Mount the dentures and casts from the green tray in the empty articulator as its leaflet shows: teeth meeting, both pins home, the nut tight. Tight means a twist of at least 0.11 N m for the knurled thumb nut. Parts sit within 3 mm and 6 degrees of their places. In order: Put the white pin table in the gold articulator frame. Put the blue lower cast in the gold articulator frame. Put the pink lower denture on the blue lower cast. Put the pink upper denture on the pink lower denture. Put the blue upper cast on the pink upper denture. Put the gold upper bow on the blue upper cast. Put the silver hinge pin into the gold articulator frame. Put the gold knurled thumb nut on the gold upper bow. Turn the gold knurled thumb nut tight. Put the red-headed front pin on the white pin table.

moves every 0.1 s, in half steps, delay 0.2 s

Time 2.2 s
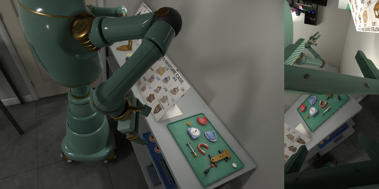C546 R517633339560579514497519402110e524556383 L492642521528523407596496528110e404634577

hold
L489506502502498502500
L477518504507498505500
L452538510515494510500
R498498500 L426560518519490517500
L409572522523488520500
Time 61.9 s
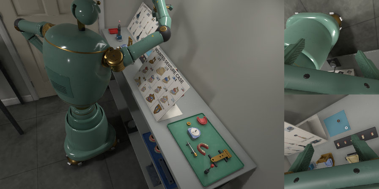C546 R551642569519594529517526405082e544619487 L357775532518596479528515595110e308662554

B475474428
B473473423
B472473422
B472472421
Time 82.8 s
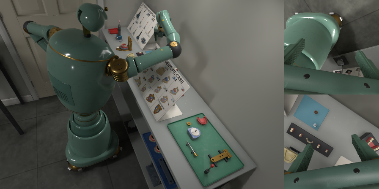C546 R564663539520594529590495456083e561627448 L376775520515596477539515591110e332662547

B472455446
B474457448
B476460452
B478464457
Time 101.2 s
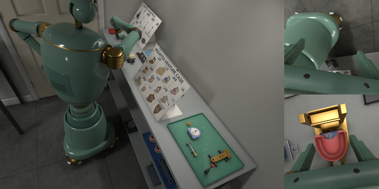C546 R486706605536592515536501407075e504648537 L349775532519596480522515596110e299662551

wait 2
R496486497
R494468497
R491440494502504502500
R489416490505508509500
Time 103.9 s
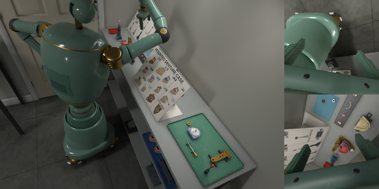C546 R523642568513595529453532418096e543623495 L349775532519596480522515596110e299662551

B497492471
B496489460
B494487449
B493484439
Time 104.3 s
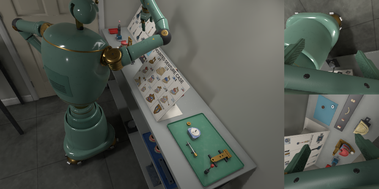C546 R531642559515595528448532421096e547623482 L355775534518596479528515595110e308662557

B492482432
B491480427
B491479423
B490479421
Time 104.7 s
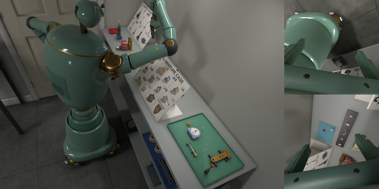C546 R550643530520595525434532432096e552623449 L373775538514596476545515588110e331662569

B490479422
B491479424
B492481428
B492483435
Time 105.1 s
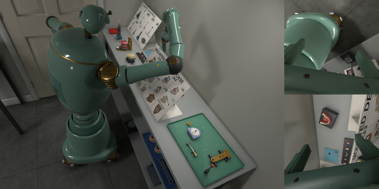C546 R566642488525595520420532449096e549623410 L395775537508596474564515575110e362662577

B493485443
R496498501500500500500 B494487452
B496490463
B498493475
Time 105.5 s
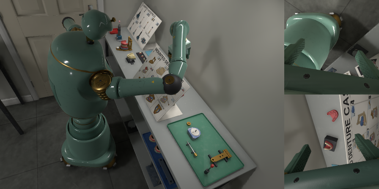C546 R571642454529595515412532464096e541623381 L412775533503596473577515562110e386662579

B499496488
R500498502
hold
hold
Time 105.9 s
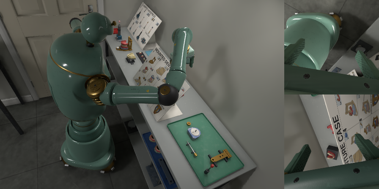C546 R572643442529595513410532470096e538623374 L418775531501596473580515558110e392662578

hold
hold
hold
R501508484500504502500
R504518462501508504500
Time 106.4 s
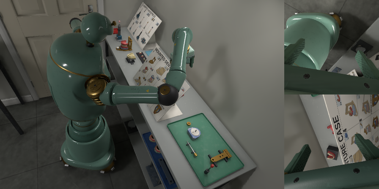C546 R572642442529595513410532470096e538623374 L418775531501596473580515558110e392662578

R513530431501514504500
R522536402501524506500
R529532385499532504500
R538524380500536500500
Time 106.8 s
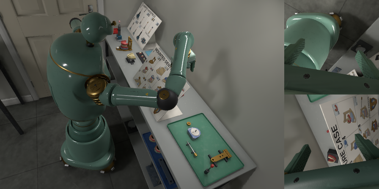C546 R573646434528595512408530475096e537626368 L418775531501596473580515558110e392662578

R546520380499538494500
R553526383499540492500
R559544400503542496500
R560568417506542503500
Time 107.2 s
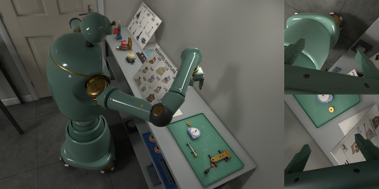C546 R582653406531595504405531503096e529633350 L418775531501596473580515558110e392662578

R558590441508540513500
R551606460508540524500
R541616474505538533500
R527620482500534536500
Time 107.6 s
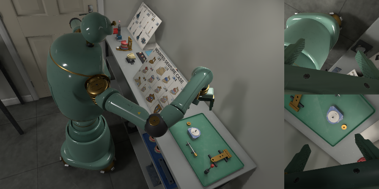C546 R594669390525597500409523533096e530641348 L418775531501596473580515558110e392662578

R516616488497528530500
R507606493497522520500
R502580498498512510500
R498552502500504502500
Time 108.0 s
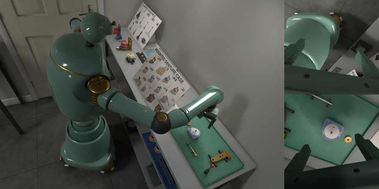C546 R600694386501600497416502554096e536649357 L418775531501596473580515558110e392662578

R498524502
hold
hold
R503506507
